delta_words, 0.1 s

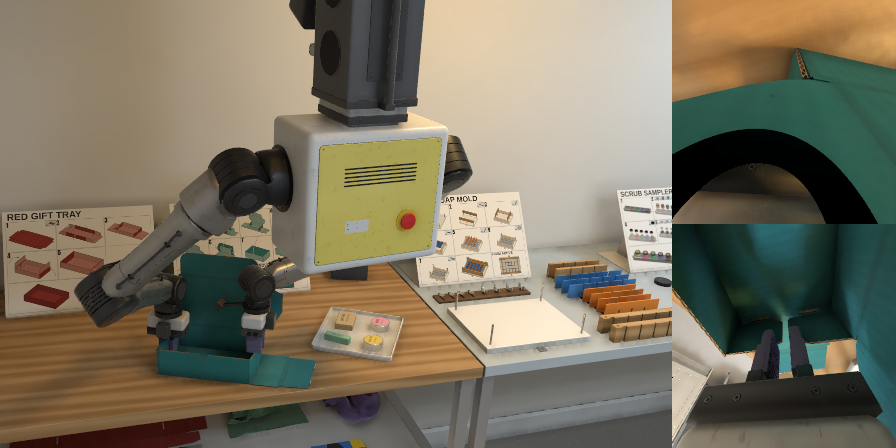R -157 915 1576, -1 100 0, 12 0 99, 16. L -385 955 1608, -3 100 0, 99 3 -12, 10. Base. Camera 985, 2 34 94, 100 -5 0

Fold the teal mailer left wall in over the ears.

R right 4 down 12 tipaway 0 open 3 L down 20 near 2 tipleft 3 close 3 B500500500
